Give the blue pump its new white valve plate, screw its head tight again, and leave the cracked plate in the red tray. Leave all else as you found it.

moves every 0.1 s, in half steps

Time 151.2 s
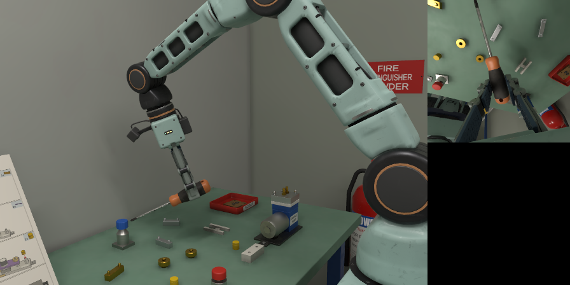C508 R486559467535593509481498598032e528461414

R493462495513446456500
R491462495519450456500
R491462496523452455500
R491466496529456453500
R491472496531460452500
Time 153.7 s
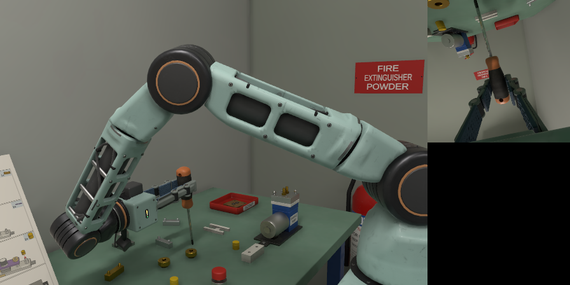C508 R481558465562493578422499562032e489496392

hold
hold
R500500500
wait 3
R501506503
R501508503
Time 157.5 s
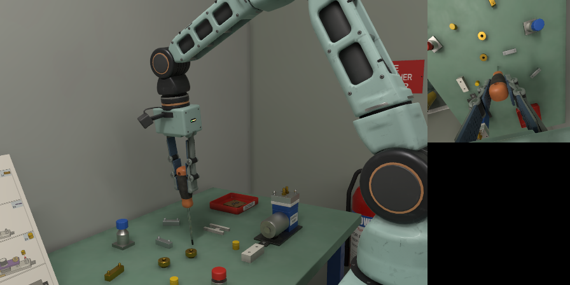C508 R482556468508599510422499562031e541454413

hold
R502514501
R502504501
R504492501
R511480504498502499500
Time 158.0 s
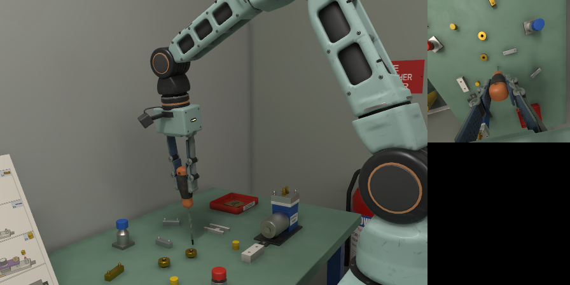C508 R483556468508599510422500563030e542454412

R524466511499504502500
R543452523497508503500
R559444531497514503500
R571444538496516505500
R579450541494516504500
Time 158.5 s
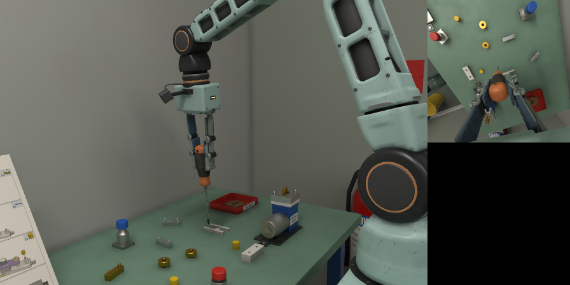C508 R495543475506600506428499570030e550450409

R584452545495518502500
R585454545497518503500
R586456543497518503500
R586460544496516505500
R582462544497514503500
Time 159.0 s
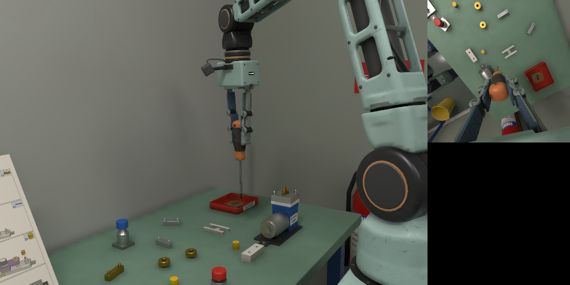C508 R519531487502600501441500581030e558449409

R573468539499512504500
R553476529499508502500
R532486517500504500500
R512494507
R504498501
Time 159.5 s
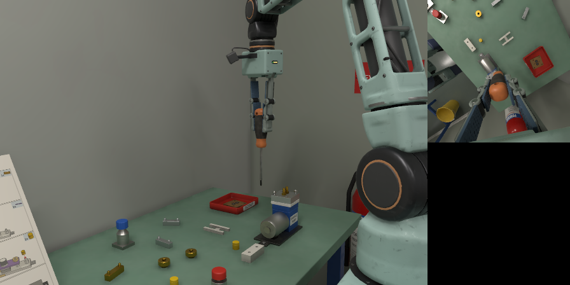C508 R531525493500600500446500584030e560449411

hold
hold
R508502501
R517504500
R530506499
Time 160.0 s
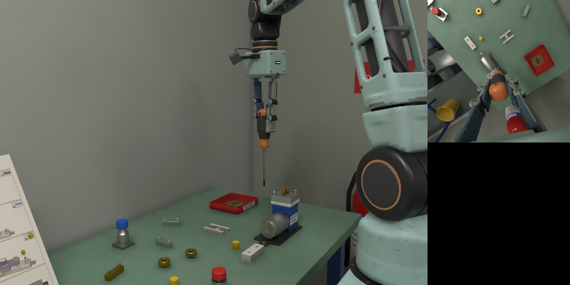C508 R534526493500600500446500584030e561449411

R535508498
R530512499498500499500
R520514499
R508512501
R502508501
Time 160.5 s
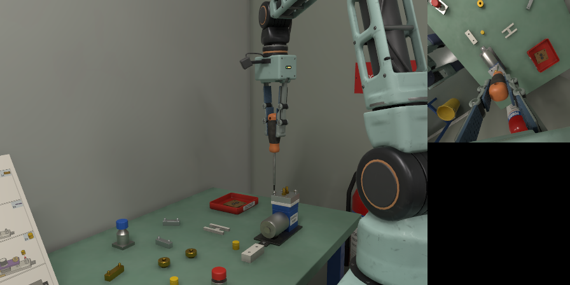C508 R539529493500600499446501584030e562448410

R500504500
hold
hold
R500500500
R499502502
R499504502
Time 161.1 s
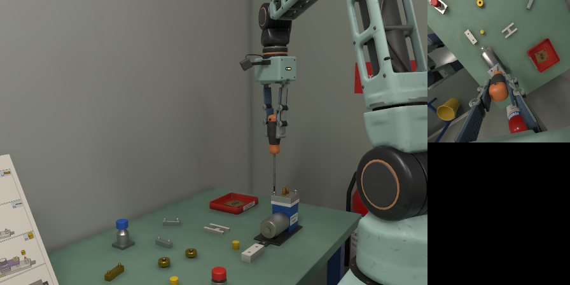C508 R539530493500600500446501584030e562449410

R499504502
R500504500500504500500
R501506498500526500500
R503506499500548500500
R504506500500558500500
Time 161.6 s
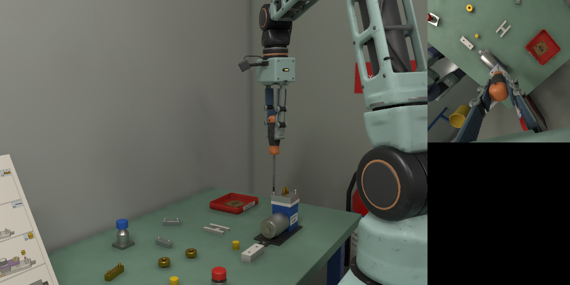C508 R539530493500600500468500595030e562448410

R504504500500560500500
R503504499501560498500
R503504499501562498500
R502506501498562499500
R502506501498562499500
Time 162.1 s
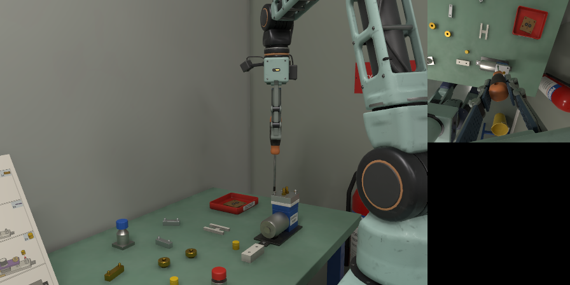C508 R540530493500600499524501597030e561448410

R503506497500560500500
R501504498501558498500
R501504498501560498500
R503506499500562500500
R503504499500560500500
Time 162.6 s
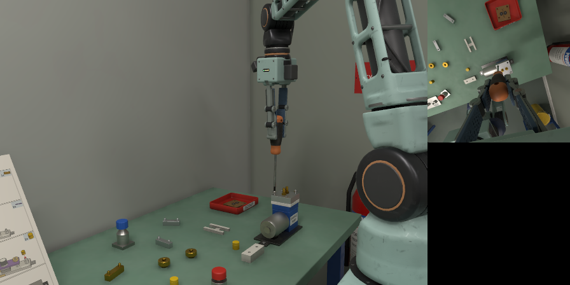C508 R540530492500600500572500569030e561448409

R503504499500560500500
R499504497501560498500
R499506497501562498500
R499504497501560498500
R501504498500562500500
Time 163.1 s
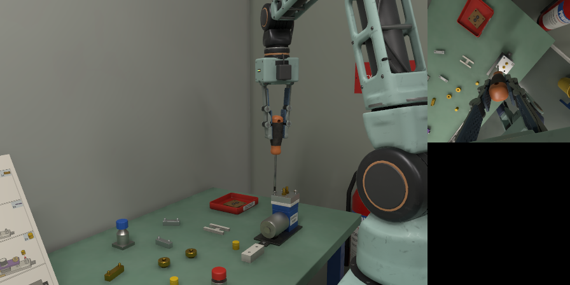C508 R540530492500600500598500520030e560448408

R501504498500562500500
R501504498500560500500
R496504499501560498500
R496504499501560498500
R498504499500562500500
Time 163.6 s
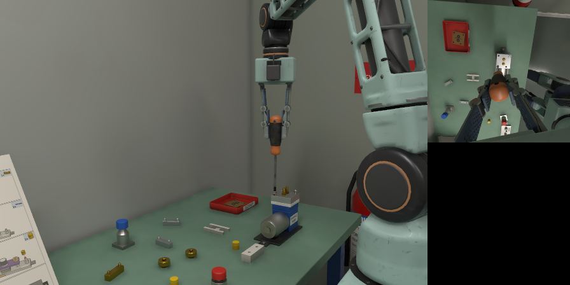C508 R540530491500600500594500465030e559448407

R498504499500560500500
R498506499500560500500
R497506501500562500500
R497504501500562500500
R499504504498560499500
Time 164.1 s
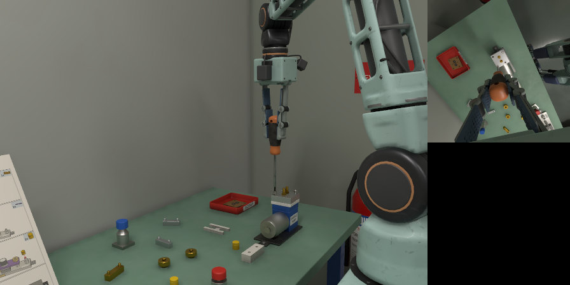C508 R539530491500600500560500420030e559448407

R499504502500560500500
R499504502500560500500
R496504500501562498500
R496506500501562498500
R499506502500560500500
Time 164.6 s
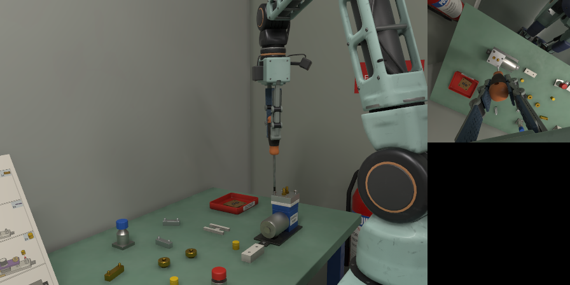C508 R538530492500600500513500401030e557448408

R499504502500560500500
R499504502500560500500
R499506502500560500500
R498506499500560500500
R498504499500562500500
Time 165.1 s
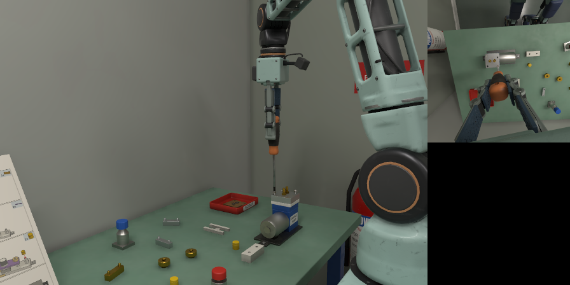C508 R538530492500600500453500412030e556449408

R500504500500562500500
R500504500500556500500
R499504502498534499500
R499504502498512499500
hold
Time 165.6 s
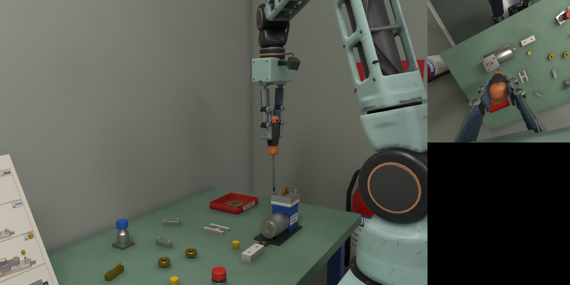C508 R538530493500600499427500431030e555449408

hold
R500500500
R501496498500494500500
R502494494502452501500
R500496494500406500500
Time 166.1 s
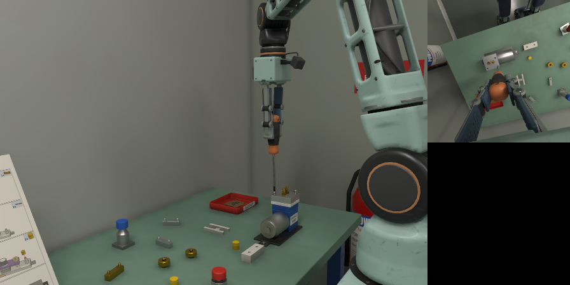C508 R538530492500600500447500415030e556449407

R502498494500388500500
R504500495500384500500
R504500495500382500500
R503500499498382499500
R504500501498384499500
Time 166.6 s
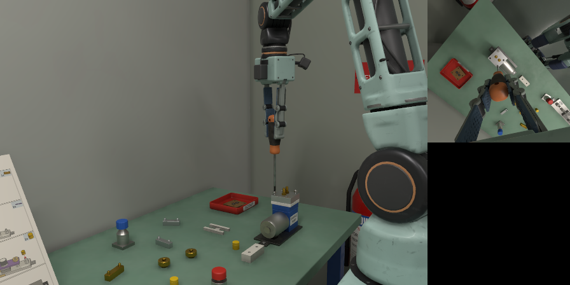C508 R539530491500600500542500409030e558448407

R505500498500384500500
R507498498500382500500
R506498500500384500500
R504500501500382500500
R505500504500382500500
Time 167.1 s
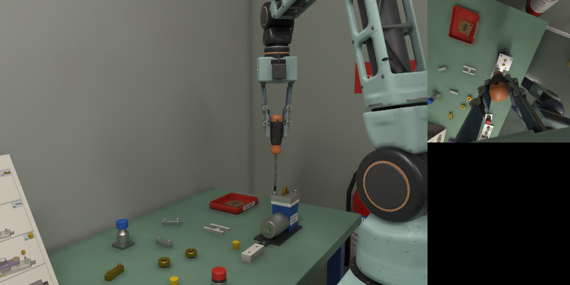C508 R540530491500600500600500507030e560448407

R505500504500382500500
R501500509498382499500
R499500504501382498500
R500500504500382500500
R500500504500382500500
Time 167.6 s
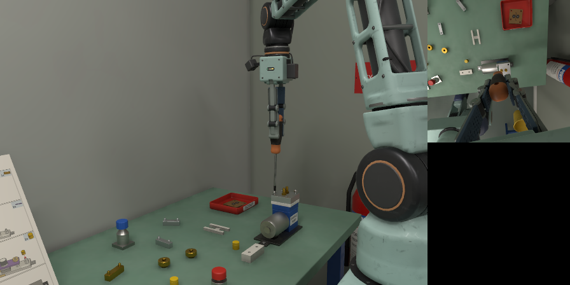C508 R540529492500600500547500588030e561448408

R498500506500384500500
R494500504500384500500
R495500502500384500500
R497500503500382500500
R495500502500392500500
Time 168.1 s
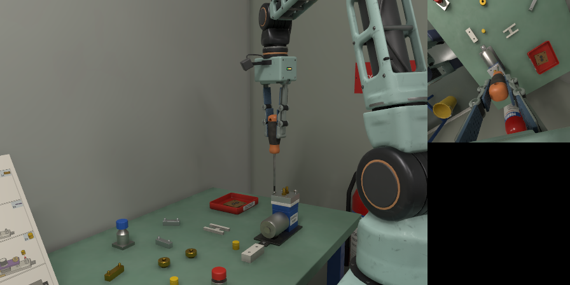C508 R539530494500600500434500575030e562449410

R496502500500434500500
R500506500500484500500
R502508501500544500500
R504506500500592500500
R505508498500616500500
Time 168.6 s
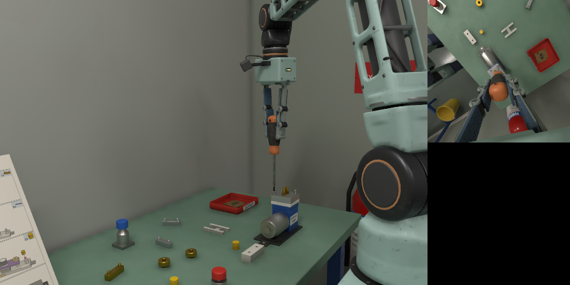C508 R540530493500600500456500590030e562449410

R505508498500618500500
R504508495500618500500
R504508495500622500500
R502508494500622500500
R499508497498620499500
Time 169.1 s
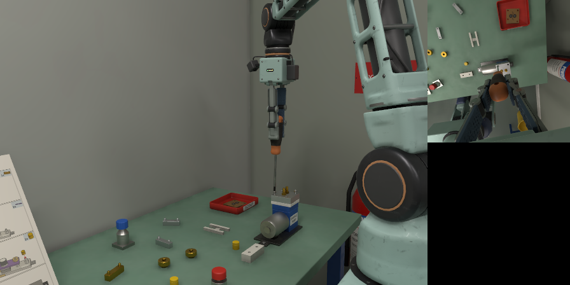C508 R540530492500600501561500579030e561448408

R496508499498618499500
R497508497500620500500
R499508497500620500500
R499508497500620500500
R497508497500618500500
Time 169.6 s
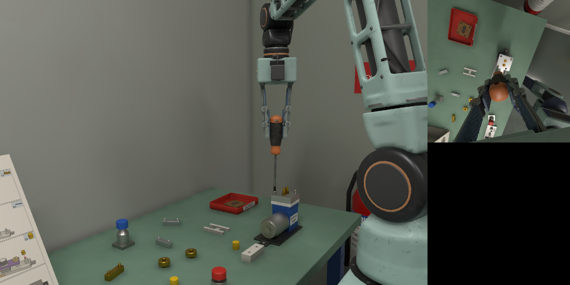C508 R540530492500600500598500481030e559448408

R499508497500618500500
R498508499500620500500
R496508499500622500500
R496506499500620500500
R496506499500618500500
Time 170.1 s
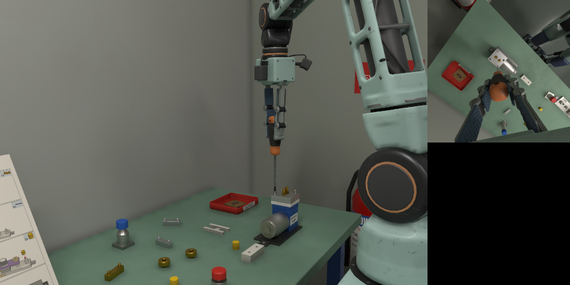C508 R539530491500600501527501404030e558448406

R496506505498620499500
R495506507498620499500
R496506505500620500500
R499506502502612501500
R499506502500570500500
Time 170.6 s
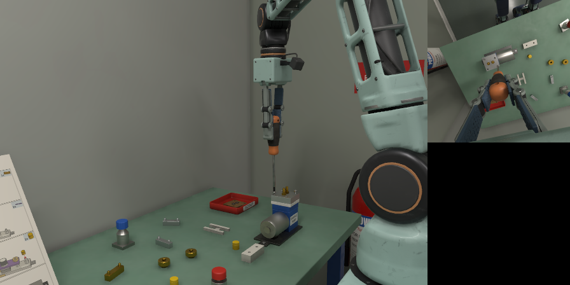C508 R538530492500600500430500428030e555449407

hold
R500506500500506500500
hold
hold
R500502500
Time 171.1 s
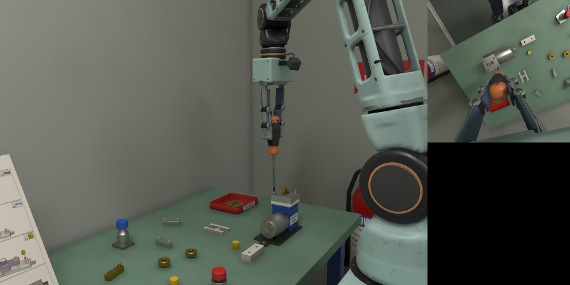C508 R538530492500600500427500432030e555449407

R499496502498492499500
R500496500498450499500
R500496496500408500500
R502498494500388500500
R505498493500384500500
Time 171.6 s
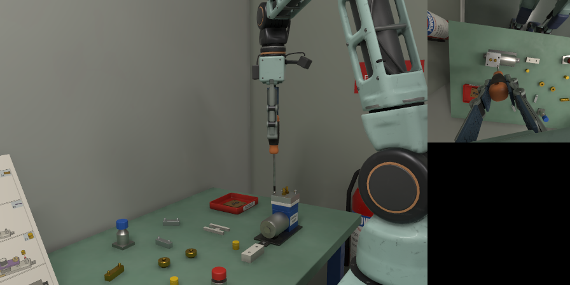C508 R538530492500600500476500403030e556448407

R505500493500382500500
R504500495500382500500
R504500500498382499500
R506500502498382499500
R506500500500384500500
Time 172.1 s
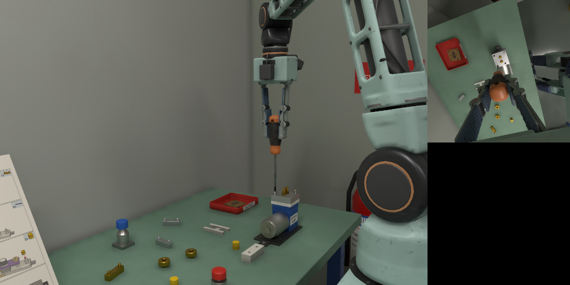C508 R539530491500600500577500436030e559448407

R504498500500384500500
R506498502500382500500
R505500504500382500500
R503500503500384500500
R502500505500384500500
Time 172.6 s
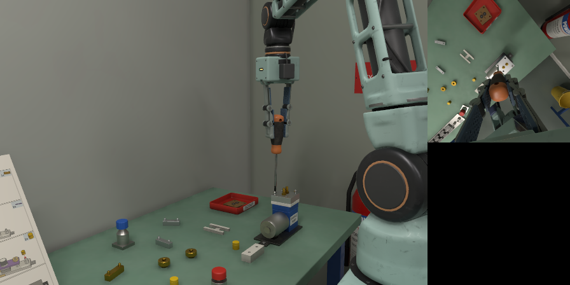C508 R540530491500600500587500550030e560448407

R502500507500382500500
R502500507500382500500
R499500504501382498500
R495500502501382498500
R496500505500382500500
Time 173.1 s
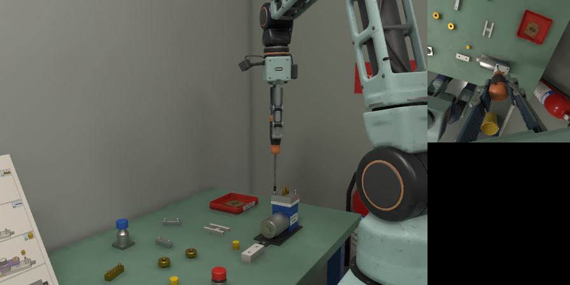C508 R540530493500600500493500600030e561448409

R497500503500382500500
R495500502500384500500
R493500502500392500500
R496502500500432500500
R500506500500484500500
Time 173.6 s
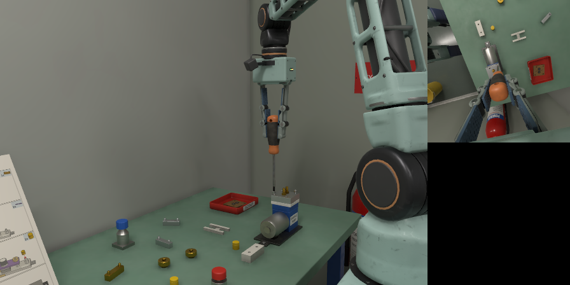C508 R539530494500600500421500561030e562449410

R502506501500546500500
R504508500500594500500
R507508498500614500500
R507508498500618500500
R504508495500620500500
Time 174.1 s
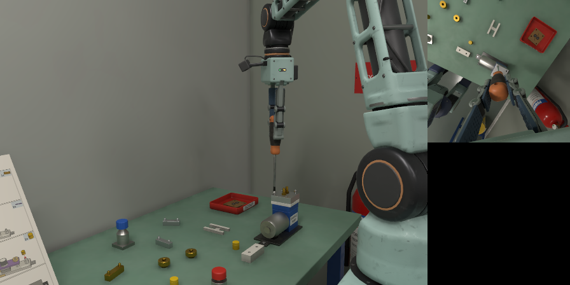C508 R540530493500600500488500599030e561448409

R503508497498620499500
R501508496498620499500
R499508497498620499500
R500508494500618500500
R500508496500620500500
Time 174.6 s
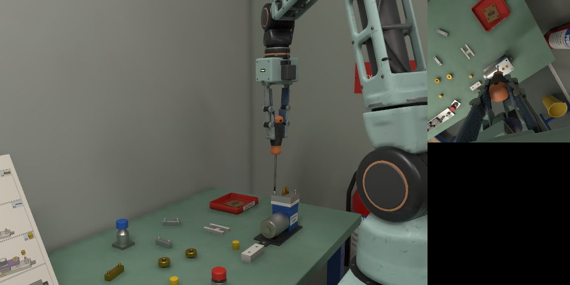C508 R540530492500600500589500545030e560448408

R497508497500618500500
R497508497500618500500
R497508497500620500500
R496508499500622500500
R496508500498622499500
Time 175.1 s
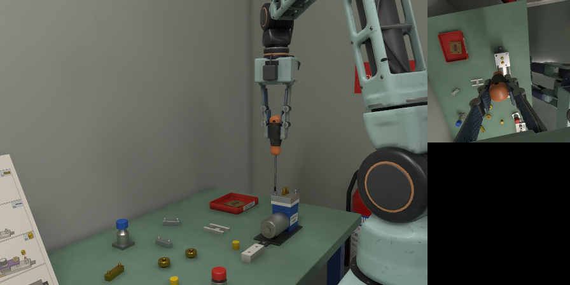C508 R539530491500600500580500440030e559448407

R496508499500620500500
R496508499500620500500
R496508500500620500500
R494508504498618499500
R495508502500620500500
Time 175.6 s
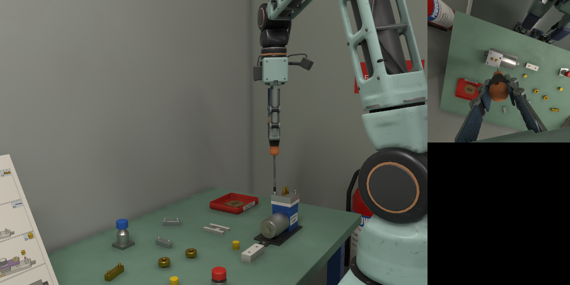C508 R538530491500600500483500401030e557448407

R496508505500622500500
R498506506500614500500
R499506504500568500500
R499506502500526500500
R500506500500506500500
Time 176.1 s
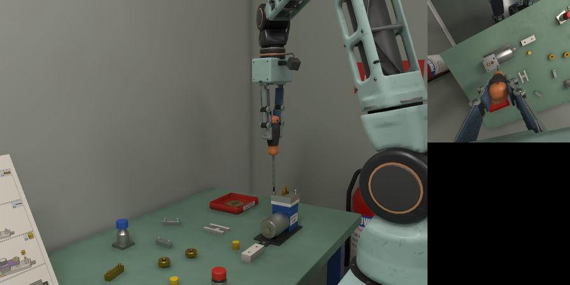C508 R538530492500600500427500431030e555449407

hold
hold
R500502500
R500496500500492500500
R501494496500452500500
R500496494500408500500
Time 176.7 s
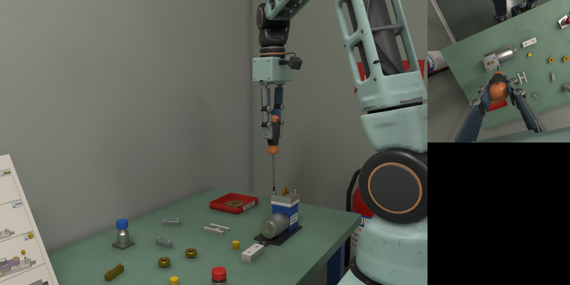C508 R538530492500600500438500422030e555449407

R501498496498386499500
R503500497498384499500
R503500497498382499500
R505500493500382500500
R506500496500384500500
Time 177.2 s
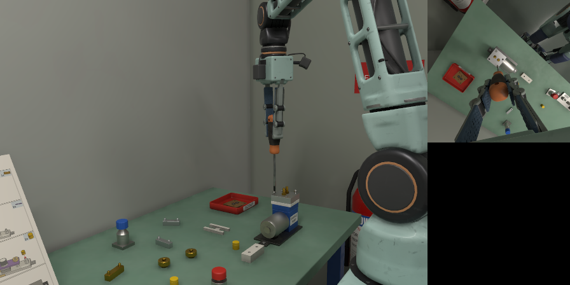C508 R538530491500600500531500405030e558448407

R507500498500384500500
R506500500500384500500
R505500504498384499500
R505498504498382499500
R506500502500384500500
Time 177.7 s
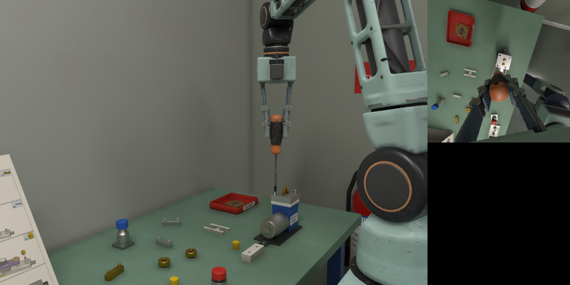C508 R540530491500600499600500497030e560448407

R503500503500384500500
R502500505500382500500
R502500507500382500500
R502498507500384500500
R500498506500380500500
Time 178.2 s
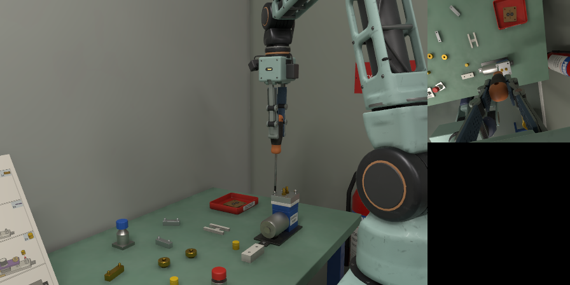C508 R541530492500600500557500582030e561448408

R498500506500382500500
R496502505500384500500
R494500504500384500500
R494500504500382500500
R496500499502392501500
